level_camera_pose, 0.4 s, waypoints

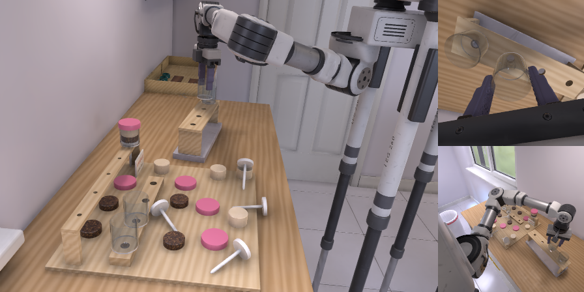R -22 322 1185, 0 100 0, 44 0 -90, 51. Base. Camera 515, 3 42 91, 100 -7 0
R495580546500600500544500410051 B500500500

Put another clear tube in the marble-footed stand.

R495583547501600500544499410045
